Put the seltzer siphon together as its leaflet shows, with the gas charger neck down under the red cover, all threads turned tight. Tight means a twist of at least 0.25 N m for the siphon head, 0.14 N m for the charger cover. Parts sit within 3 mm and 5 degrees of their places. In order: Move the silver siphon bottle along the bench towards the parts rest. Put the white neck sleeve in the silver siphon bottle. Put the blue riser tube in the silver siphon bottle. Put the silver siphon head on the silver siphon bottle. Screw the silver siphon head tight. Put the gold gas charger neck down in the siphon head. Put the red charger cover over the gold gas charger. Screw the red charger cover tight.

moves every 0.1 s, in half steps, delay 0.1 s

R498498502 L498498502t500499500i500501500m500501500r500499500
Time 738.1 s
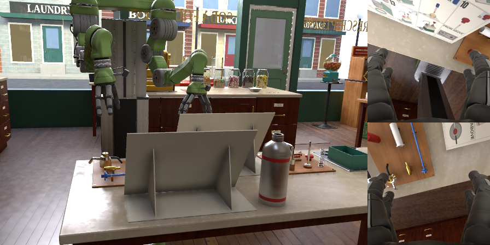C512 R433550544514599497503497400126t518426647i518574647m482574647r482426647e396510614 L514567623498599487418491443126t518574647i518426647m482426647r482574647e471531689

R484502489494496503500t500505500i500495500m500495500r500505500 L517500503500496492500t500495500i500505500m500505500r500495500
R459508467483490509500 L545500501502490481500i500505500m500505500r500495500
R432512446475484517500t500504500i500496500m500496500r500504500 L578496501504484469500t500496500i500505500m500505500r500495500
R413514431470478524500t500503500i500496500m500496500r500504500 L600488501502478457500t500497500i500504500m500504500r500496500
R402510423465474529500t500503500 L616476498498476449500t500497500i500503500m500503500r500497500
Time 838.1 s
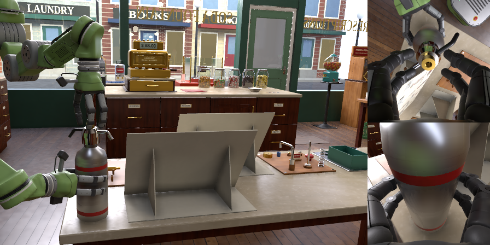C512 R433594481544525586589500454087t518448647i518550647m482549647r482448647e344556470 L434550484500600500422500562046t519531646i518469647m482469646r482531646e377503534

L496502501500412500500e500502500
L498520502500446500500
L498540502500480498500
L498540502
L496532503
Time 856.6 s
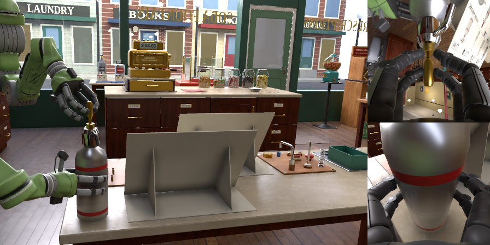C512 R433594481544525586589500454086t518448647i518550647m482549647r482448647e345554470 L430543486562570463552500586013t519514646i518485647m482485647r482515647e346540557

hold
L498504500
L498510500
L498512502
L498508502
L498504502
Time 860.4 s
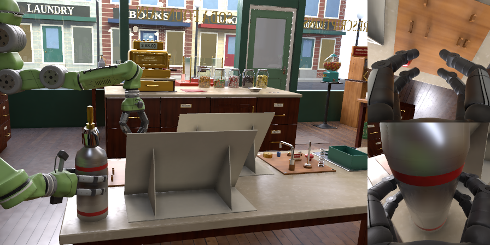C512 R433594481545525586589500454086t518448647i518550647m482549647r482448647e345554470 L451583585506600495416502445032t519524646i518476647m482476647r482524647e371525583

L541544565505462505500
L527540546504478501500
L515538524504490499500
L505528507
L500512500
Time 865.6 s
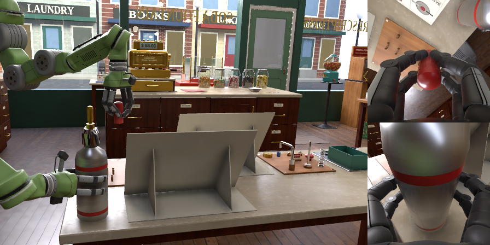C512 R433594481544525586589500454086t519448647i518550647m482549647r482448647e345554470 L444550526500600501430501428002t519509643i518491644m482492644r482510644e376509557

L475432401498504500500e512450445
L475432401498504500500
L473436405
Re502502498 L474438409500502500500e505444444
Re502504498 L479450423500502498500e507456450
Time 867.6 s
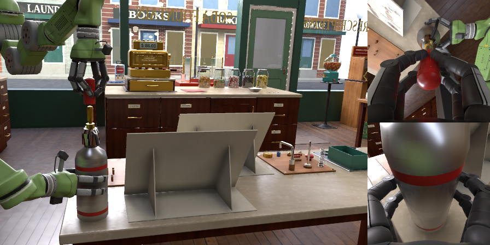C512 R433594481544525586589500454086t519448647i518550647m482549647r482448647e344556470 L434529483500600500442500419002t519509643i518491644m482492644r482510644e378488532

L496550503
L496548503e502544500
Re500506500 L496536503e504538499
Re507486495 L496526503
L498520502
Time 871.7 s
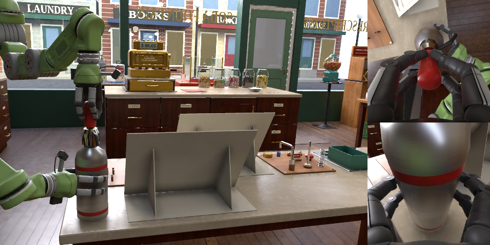C512 R433594481545525586589500454086t519448647i518550647m482549647r482448647e345554470 L434545483500600501501501400002t519509643i518491644m482492644r482510644e379510531

Lt499511503i500489503m500488503r500511502
Lt499510503i500489503m500488503r500511503
L498498502t500504501m500492501r500505501
Rt499523499i501461493m501463493r501543493 Lt500500499i500498500m500498500r500501500
Ri501461493m501463493r501543493 L496498503500494500500t500499500i500501500m500501500r500499500
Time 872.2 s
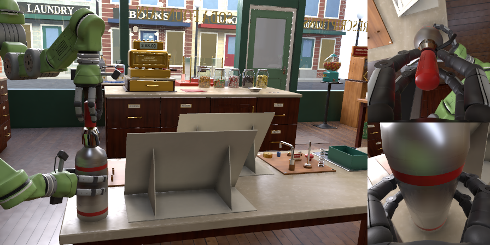C512 R433594481545525586589500454086t519448647i518550647m482549647r482448647e345554470 L434545483500600500501500400027t518521647i518479647m482478647r482521647e380510531

Ri501461493m501463493r501543493e504502497 L496496503500464500500t500499500m500502500r500499500e496486503
Ri501461494m501463494r501543494 L498496500500430498500
Ri501461494m501463494r501543494 L498496500500406498500
Ri501461493m501463493r501543493 L496498501500394500500
Ri501461493m501463493r501543493 L496496503498388500500
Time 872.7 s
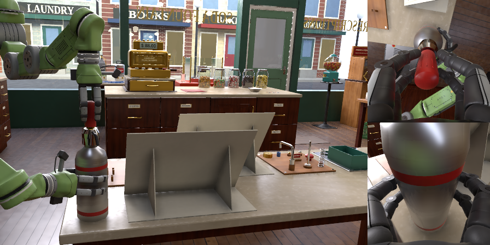C512 R433594481544525586589500454086t518448647i518550647m482549647r482448647e345555470 L434545483500600500554500416024t518520647i518480647m482480647r482520647e378505532

Ri501461493m501463493r501543493 L498496502500388498500
Ri501461494m501463494r501543494 L498498502500388500500
Ri501461494m501463494r501543494 L496498503500388500500e500486502
Ri501461493m501463493r501543493 L496498503500386500500
Ri501461493m501463493r501543493 L496498503500386500500e498494500
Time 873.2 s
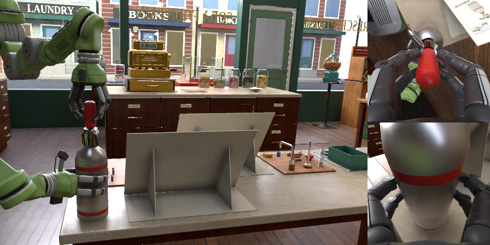C512 R433594481544525586589500454086t518448647i518550647m482549647r482448647e345555470 L434544483500600500600500495024t518520647i518480647m482480647r482520647e377501533

Ri501461493m501463493r501543493 L498498502500388500500e500502498
Ri501461494m501463494r501543494e504496497 L498498502500388500500e504508497
Ri501461494m501463494r501543494 L498496502500386500500e504504497
Ri501461493m501463493r501543493 L496500503500386500500e502502500
Ri501461493m501463493r501543493 L496500503500386500500e502500500
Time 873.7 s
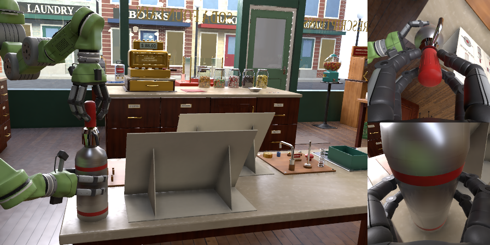C512 R433594481544525586589500454086t518448647i518550647m482549647r482448647e345554470 L434544483500600500553500585024t518520647i518480647m482480647r482520647e378501532

Ri501461493m501463493r501543493 L496498503500388500500e502500500
Ri501461494m501463494r501543494 L496498503500388500500e502500500
Ri501461494m501463494r501543494 L496498503500388498500e502500500
Ri501461493m501463493r501543493 L496498503500386498500e502498500
Ri501461493m501463493r501543493 L496498503498388500500e504498499
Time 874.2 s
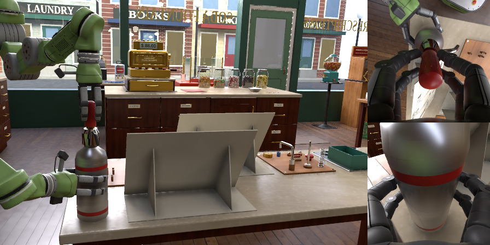C512 R433594481544525586589500454086t518448647i518550647m482549647r482448647e345554470 L434544483500600500452500588024t518520647i518480647m482480647r482520647e377501533

Ri501461493m501463493r501543493 L498498502498394500500e504500499
Ri501461494m501463494r501543494 L498500502500406500500e504502497
Ri501461494m501463494r501543494 L496498503500444500500
Ri501461493m501463493r501543493 L496498501500480500500
Ri501461493m501463493r501543493
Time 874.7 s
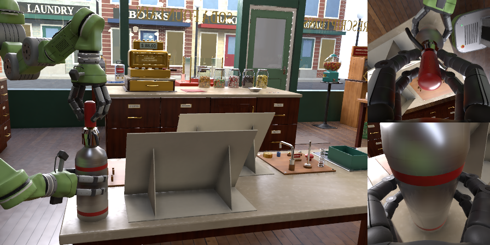C512 R433594481544525586589500454086t518448647i518550647m482549647r482448647e345554470 L434545483500600500402500521024t518520647i518480647m482480647r482520647e377501533

Ri501461493m501463493r501543493
Ri501461494m501463494r501543494
hold
L497498505
hold
L497498505
hold
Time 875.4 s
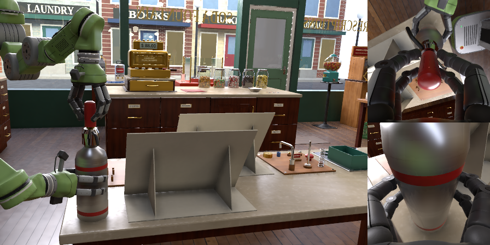C512 R433594481544525586589500454086t518448647i518550647m482549647r482448647e345554470 L434545483500600500402500519024t518520647i518480647m482480647r482520647e377501533

L496498503
hold
Lt500495500i500506500m500506500r500494500
hold
Lt500495500i500507500m500506500r500494500
Lt500499499i500503499m500502499r500498499
Lt500494497i500510496m500509496r500490496
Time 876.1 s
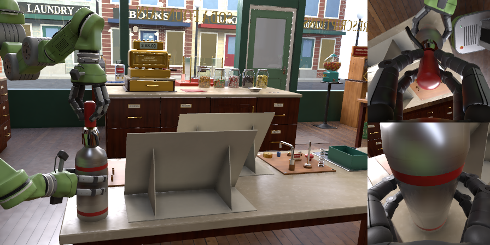C512 R433594481544525586589500454086t518448647i518550647m482549647r482448647e345554470 L434544483500600500402500519013t518515647i518486647m482485647r482515647e377500533

Lt500488495i500517492m500518492r500482492
Lt500483493i500524487m500525487r500474487
Lt500488495i500518491m500522490r500477489
L496498503500518498500t500494497i500513493m500517492r500481491
L496498503500550498500t499497498i500510495m500515494r500484493
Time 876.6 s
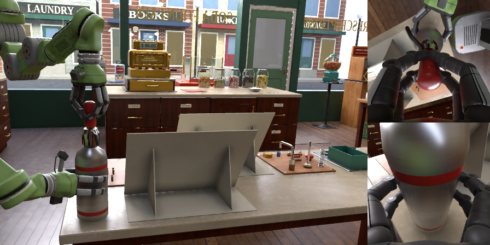C512 R433594481544525586589500454087t518448647i518550647m482549647r482448647e345554470 L434545483500600500402499519000t519506643i518494644m482489645r482513646e377501533

L496498503500578500500t499498499i500508496m500512495r500486494
L496500503500596500500t499498499
L496500503500604500500i500509496m500514494r500484493
L496500503500606500500t499496498i500510495m500515493r500483492e506504499
L498500502500608500500i500511495r500482492
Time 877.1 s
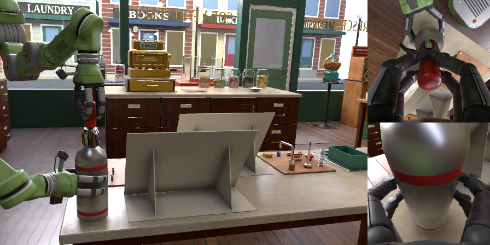C512 R433594481545525586589500454087t518448647i518550647m482549647r482448647e345554470 L433545483501600500439500579000t519507643i518494644m482489645r482513646e378505532

Re504500497 L498500502500608500500e502496500
L498498502500608500500i500510495
L498498502500608500500
L498500502500608500500
L498500502500606500500
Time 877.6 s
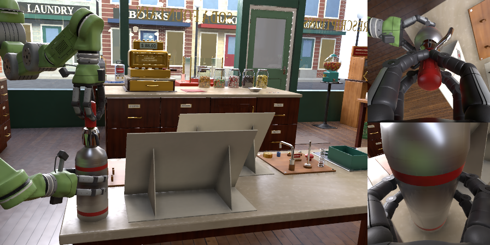C512 R433594481545525586589500454086t518448647i518550647m482549647r482448647e345554470 L433545483500600500535500594000t519507643i518494644m482489645r482513646e378506532

L498500502500606500500
L496500503500606500500
L496500503500608500500
L498500502500608500500
L498500500500608500500
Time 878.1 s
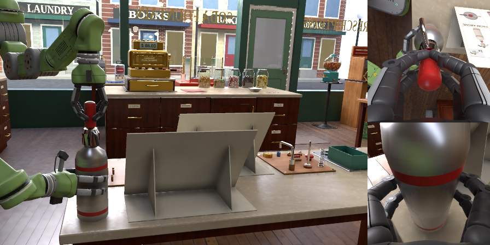C512 R433594481545525586589501454086t518448647i518550647m482549647r482448647e345554470 L433545483500600500598500521000t519507643i518494644m482489645r482513646e379510531

L496500501500608500500
L496500501500608500500
L496500503500608500500
L496500503500606500500
L496500501500606500500
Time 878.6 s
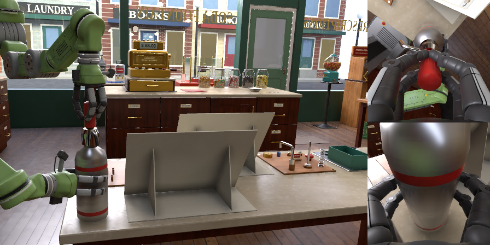C512 R433594481545525586589500454086t518448647i518550647m482549647r482448647e345554470 L434545483500600500563500422000t519507643i518494644m482489645r482513646e380510531

L496500501500604498500
L496500501500598498500
L496500503500572500500
L496498503500536500500
hold
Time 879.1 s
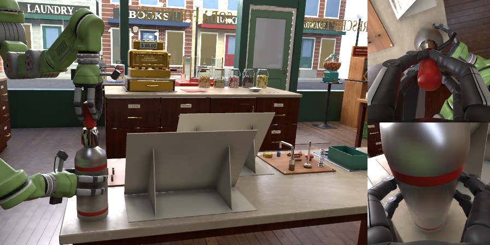C512 R433594481545525586589500454086t518448647i518550647m482549647r482448647e345554470 L434545483500600500487500401000t519507643i518494644m482489645r482513646e379510531

hold
hold
Lt499500500i500505497m500509496r500488495
Lt499508502i500494501m500499500r500499499
Lt499512503i500487503m500492501r500506501
Lt500513503i500487503m500492501r500507501
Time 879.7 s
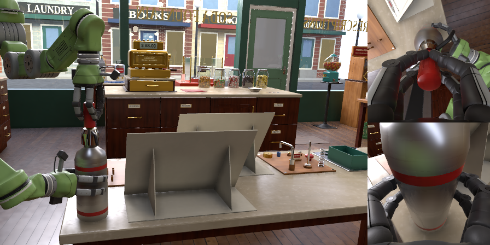C512 R433594481545525586589500454086t518448647i518550647m482549647r482448647e345554470 L434545483500600500486500401000t519508644i518492644m482488645r482514646e379510531

Li500487503m500492501r500507501
Lt500503500m500496500r500503500
L498498502i500499500m500499500
L498498502500494500500t500499500m500501500
L498496502500466500500
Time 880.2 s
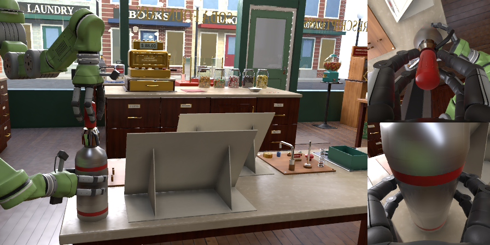C512 R433594481544525586589500454086t518448647i518550647m482549647r482448647e345554470 L433545483500600500486500401027t518521646i518478647m482479646r482520646e379511531

L496496503500432500500
L496496503500408500500
L496498503500394500500i500501500
L496498503500390500500
Re502502498 L496498503500390498500e491462508
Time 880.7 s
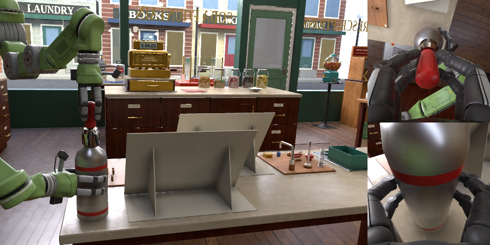C512 R433594481544525586589500454086t518448647i518550647m482549647r482448647e345554470 L434545483500600500558500418024t519520646i518480647m482480646r482520646e378505532

L498498502500388498500
L498498502500388500500e500482502
L496498503500390500500
L496498503500390500500e500496500
Re504498497 L496498503500390500500e502504500
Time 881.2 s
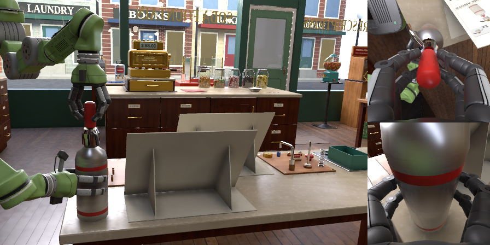C512 R433594481544525586589500454086t518448647i518550647m482549647r482448647e345555470 L434545483500600500600500509024t519520646i518480647m482480646r482520646e377500533

L498500502500388500500e506506499
L498498502500388500500e504502499
L496500503500390500500e504502499
L496498503500390500500e502500500
L496498503500388500500
